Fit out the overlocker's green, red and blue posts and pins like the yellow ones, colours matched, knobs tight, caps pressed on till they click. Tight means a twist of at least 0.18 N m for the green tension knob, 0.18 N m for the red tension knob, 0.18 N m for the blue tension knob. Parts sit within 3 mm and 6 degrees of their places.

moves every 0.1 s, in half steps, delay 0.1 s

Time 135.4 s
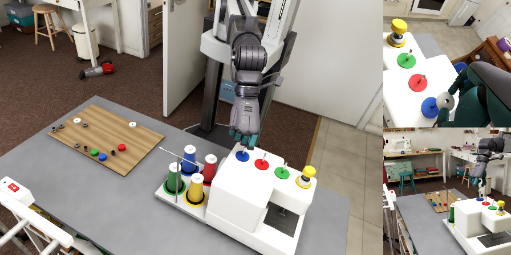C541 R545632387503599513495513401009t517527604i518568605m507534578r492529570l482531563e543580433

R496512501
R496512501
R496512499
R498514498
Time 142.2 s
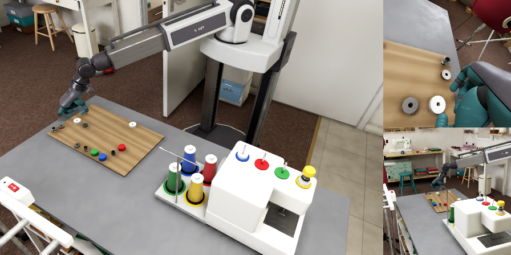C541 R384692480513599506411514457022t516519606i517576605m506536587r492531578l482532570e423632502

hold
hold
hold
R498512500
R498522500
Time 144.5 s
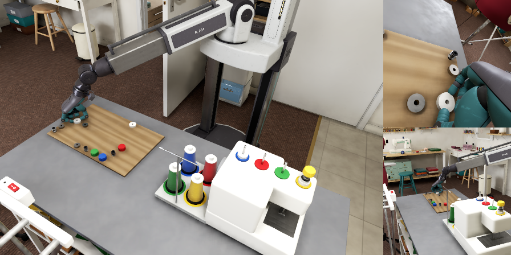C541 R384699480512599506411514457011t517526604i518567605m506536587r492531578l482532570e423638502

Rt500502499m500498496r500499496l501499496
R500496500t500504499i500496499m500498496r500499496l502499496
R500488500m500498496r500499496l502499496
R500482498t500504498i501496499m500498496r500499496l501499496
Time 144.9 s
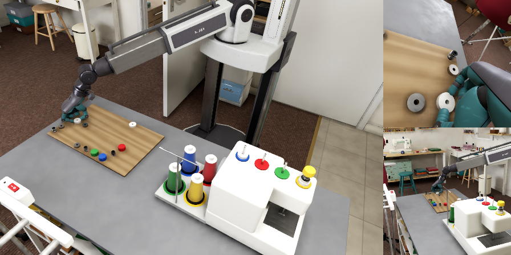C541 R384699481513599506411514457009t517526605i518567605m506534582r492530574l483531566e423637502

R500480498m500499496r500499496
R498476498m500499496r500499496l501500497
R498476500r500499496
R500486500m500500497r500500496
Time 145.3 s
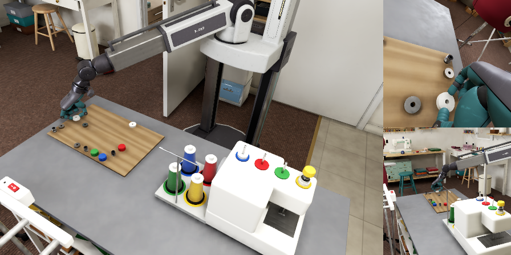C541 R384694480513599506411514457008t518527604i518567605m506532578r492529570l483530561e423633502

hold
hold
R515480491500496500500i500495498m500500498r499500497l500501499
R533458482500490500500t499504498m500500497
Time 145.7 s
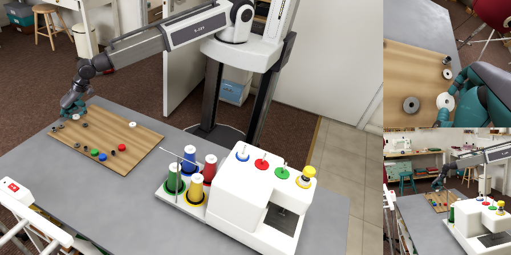C541 R384693480513599506411514457008t518527604i518567605m506533576r492529568l483530561e423633502

R557448469500486500500r500500497l500500499
R576450460500484500500m500500497r500500497l501500499
R587454454500482500500
R591458451500480500500
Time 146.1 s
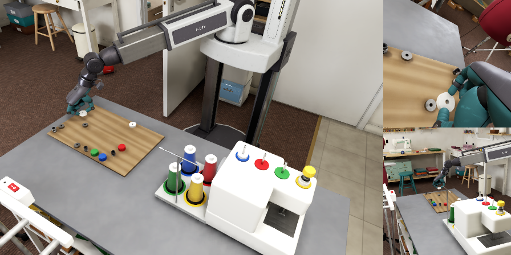C541 R400681472511599508417513447008t518527605i518567605m507533572r492529566l483531558e437622497

R591462453500480498500
R593464453500480498500
R593464451498482498500
R593466451498482498500
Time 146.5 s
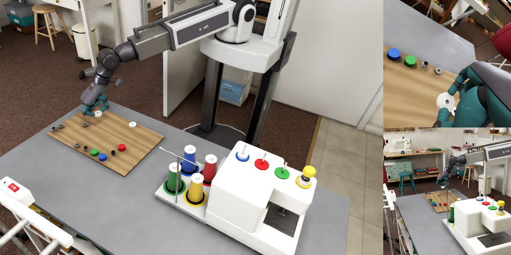C541 R420673462510599509425513435008t518527605i518567605m507533572r492529566l483531558e453615492

R595468450500480498500
R593468451500480500500
R593468451500480500500
R595468450500480498500
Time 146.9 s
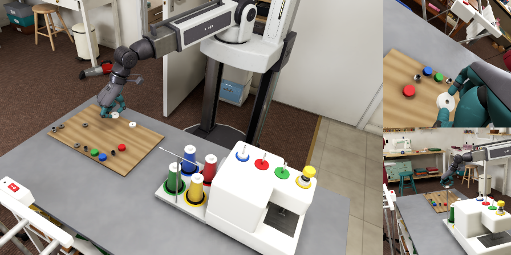C541 R440666452508599510435513425008t518527605i518567605m507533572r492529566l483531558e470609486

R593468451500482498500
R593466451500482498500
R593468451500482498500
R593468451500480498500
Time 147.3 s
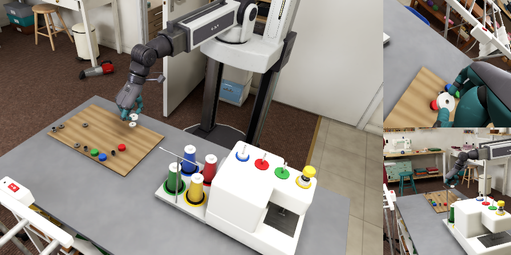C541 R460659442506599512445513417008t518527605i518567605m507533572r492529566l483531558e485603480

R593468451498480498500
R593468451498480498500
R593466451500482498500
R593468451500482498500
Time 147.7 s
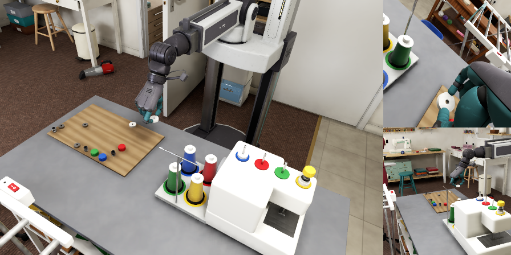C541 R480652432505599512458513410008t518527605i518567605m507533572r492529566l483531558e499597473

R593468451500480498500
R593468451500480498500
R593466451500480498500
R591466451498482498500i501495498r500500498
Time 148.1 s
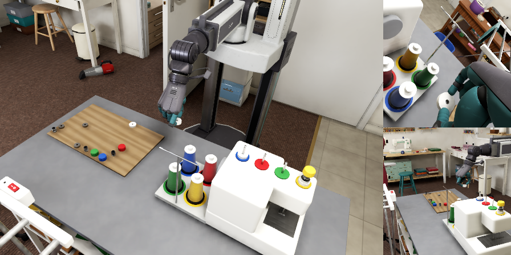C541 R500645422503599513471513405008t518527605i518567605m507533572r492529566l483531558e513592466

R591468451500482498500
R591468451500480500500
R589470451500480500500
R589470451500482498500
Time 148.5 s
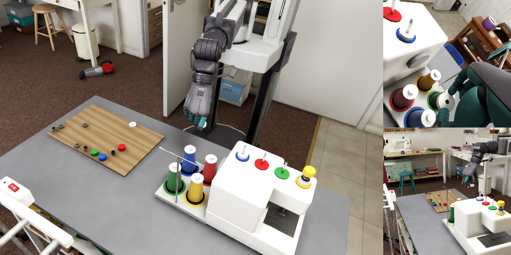C541 R517639413500599513483513402008t518527605i518567605m507533572r492529565l483531558e523587459

R584472450500482498500
R582476449500482498500
R578478447498484498500
R576482446498484498500
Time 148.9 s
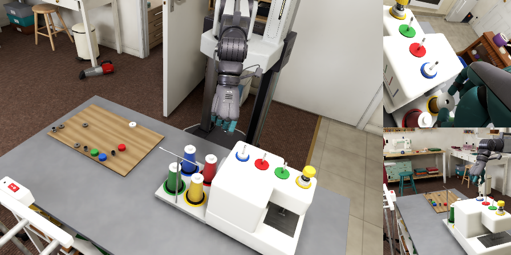C541 R538633401499599513497513401008t518527605i518567605m507533572r492529565l483531558e538582447

R569486445500488498500
R565490442500494498500
R558498439
R550504440
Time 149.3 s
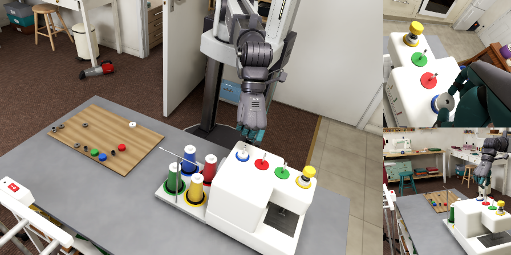C541 R552631388498599513503513401008t518527605i518567605m507533572r492529565l483531558e549580434

R535510445
R520512454
R507510472
hold
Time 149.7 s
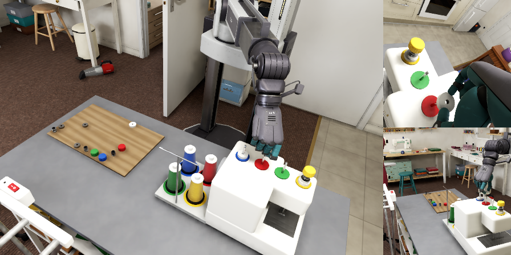C541 R558633379499599513502513401008t518527605i518567605m507533572r492529565l483531558e554581426

hold
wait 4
R496498501
hold
hold
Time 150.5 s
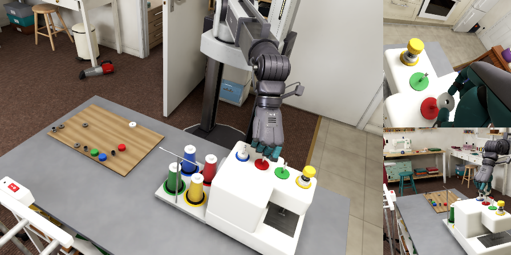C541 R557633379499599512502512401008t518527605i518567605m507533572r492529565l483531558e554581425

R496500501
hold
R498500502
R499504504
R499508504
R498512500
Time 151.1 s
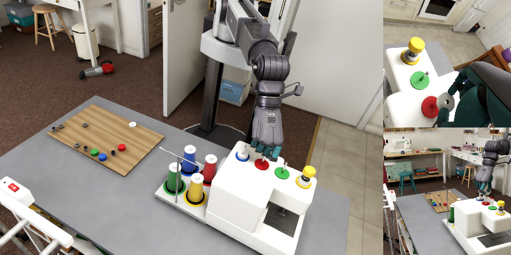C541 R558634380499599512502512401008t518527605i518567605m507533572r492529565l483531558e554582426

R498516500
R498520500
R498524500
R498526498
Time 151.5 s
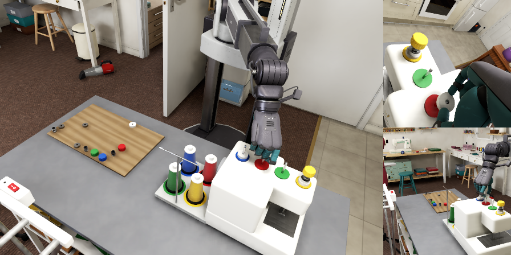C541 R558637380499599512502512401008t518527605i518567605m507533572r492529565l483531558e554585426

R498526500
R498526500
R498526500
R498520500
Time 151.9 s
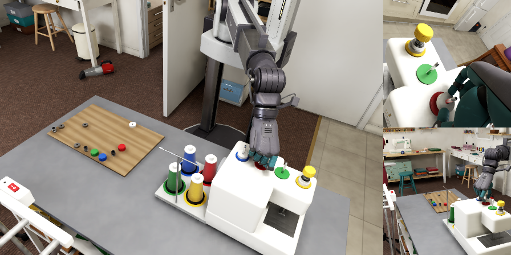C541 R558643380499599512502512401008t518527605i518567605m507533572r492529565l483531558e554589426

R496512501
R496506501
hold
hold
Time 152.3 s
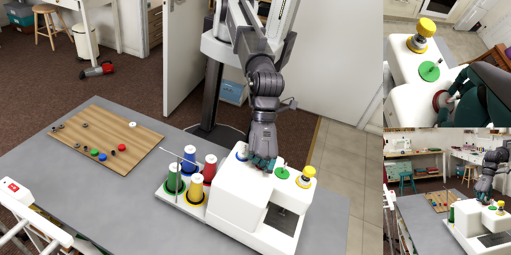C541 R558646380499599512502512401008t517527604i518567605m507533572r492529565l483531558e554592426

Rt499502499i500498500r500500499
R498502498500498500500t500500501i500500501r500500499l500500499
Rt500499500i500501500r499500500l499500500
R498498500500500500500r499500500l500500501
R498478500t500498500i500502500r500500501l501500501
R498456500t500498500i500502500r501500500l501500500
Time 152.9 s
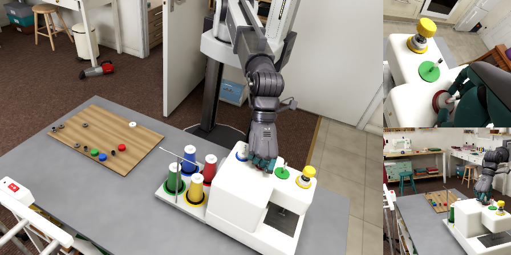C541 R558645380499599512503512401009t517526604i518568605m507533572r492529565l482531558e554591426

R498442500t499495500i499505500m500500504r500500503l500500502
R494442503500502500500t499494501i499508500m500502508r500500505l500499505
R477450508500508500500m500502511r499502509l500501508
R455462518500516500500m500503510l500501505
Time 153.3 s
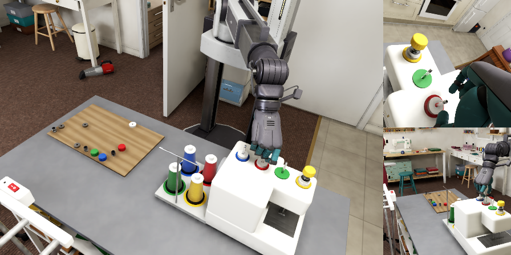C541 R557634380499599512502512401018t517521605i517575605m507534577r492529570l483530561e553581427

R426484530502524498500m500502507r499502506l500501503
R406504539502530498500l500501506
R396516543500532500500m500501502
R396522543500534500500r500500501
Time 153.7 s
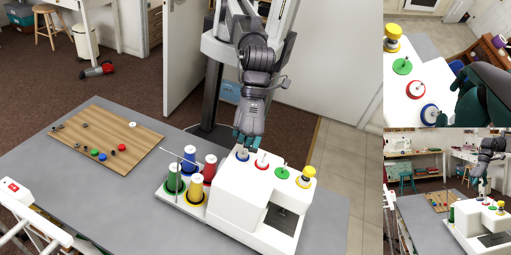C541 R541631387502599512484513402022t517519606i517577605m507536586r491531577l483532568e541580435

R396528543500534500500
R396528543500532500500
R398528543500532502500
R398530543502534502500
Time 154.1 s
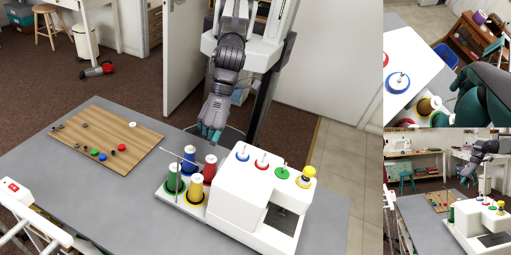C541 R523636395505599511463512408023t517519606i517577605m507536586r491531578l482532570e531584441

R398534545502534502500
R400534544500532500500
R403534548500532500500
R404534552500532502500
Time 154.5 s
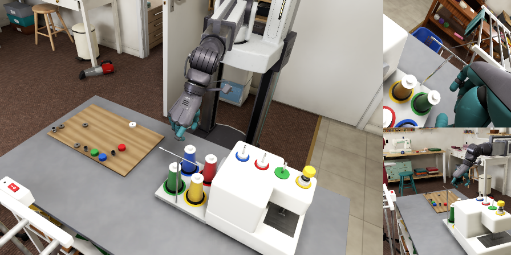C541 R499644406508599510440513421023t517519606i517577605m507536586r491531578l482532570e515591449

R407536557500532502500
R411540561502534500500
R416540562502534500500
R418542566500532502500
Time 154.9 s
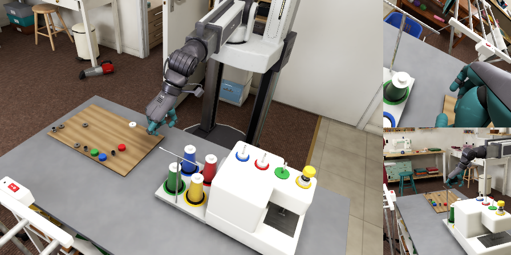C541 R481651418511599508423514438023t517519606i517577605m507536586r491531578l482532570e503598457

R423542571500532502500
R429544578502532500500
R437546580502532500500
R442548586500534500500
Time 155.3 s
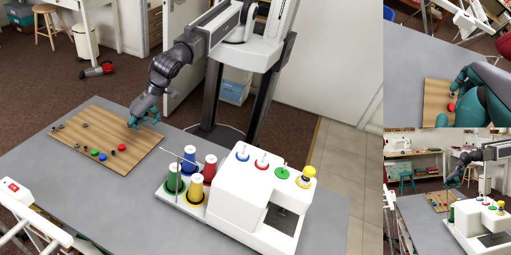C541 R467659431512599506412514455023t517519606i517577605m507536586r491531578l482532570e496603465

R451548588500534502500
R457548591502532502500
R463550590502532500500
R465550588502532500500
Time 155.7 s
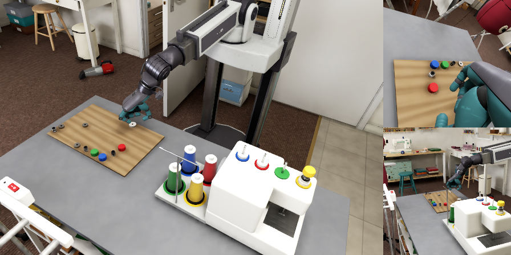C541 R455671452513599502403513481023t517519606i517577605m507536586r491531578l482532570e489613481

R467552585502530500500
R470552581502528500500
R472554572502520500500
R475554563502510502500
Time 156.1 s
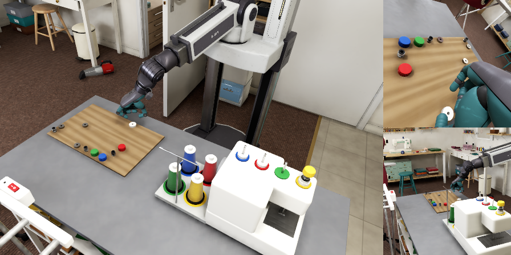C541 R449682470514599499401514502023t517519606i517577605m507536586r491531578l482532570e485622492

R482552546500504502500
R489546528
R494528513
R496508503502500500500
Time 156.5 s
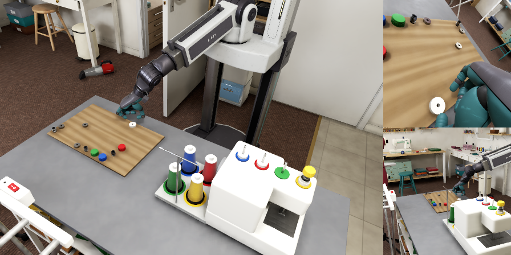C541 R446691478514599499401514505023t517519606i517577605m507536586r491531578l482532570e484629497

hold
R500500498
hold
hold
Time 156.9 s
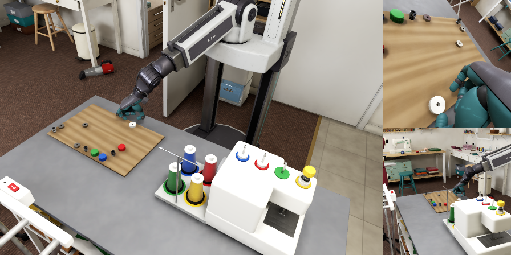C541 R446692479514599499401514505023t517519606i517577605m507536586r491531578l482532570e483629497

R500502500
hold
R500502498
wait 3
R498510498
R498522498
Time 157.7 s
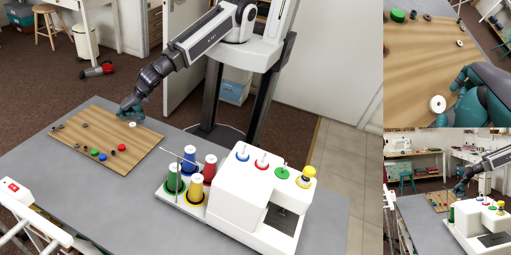C541 R446692479514599499401514505023t517519606i517577605m507536586r491531578l482532570e484630497

R498526498
R498522498
R498522500
R500520500
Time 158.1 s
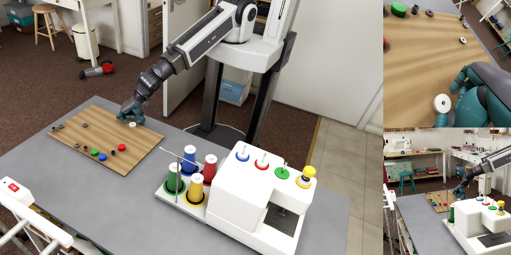C541 R446697479514599499401514505023t517519606i517577605m507536586r491531578l482532570e483634496

R500512500
R500506498
hold
hold
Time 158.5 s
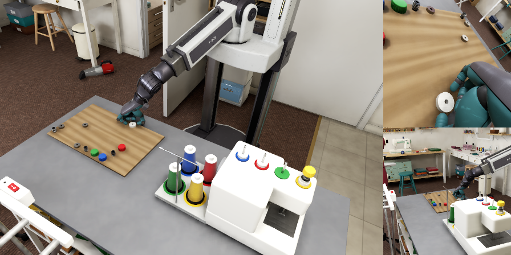C541 R446699479513599499401513505022t517519606i517577604m507536586r491531578l482532570e483635496

Rt500503499i500498501
Rt500504498i500496501
Rt500504498
Rt501504499i501496501
Rt501505500i500496501
Ri500496501
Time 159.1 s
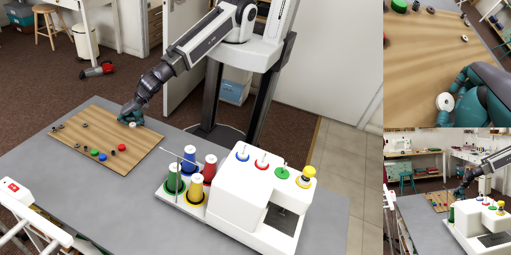C541 R446699479513599499401513505015t517524604i517572604m507536586r491531578l482532570e483635496

Ri500496501
Ri500496501
Rt500502500i500496501
Rt500500499i500499500
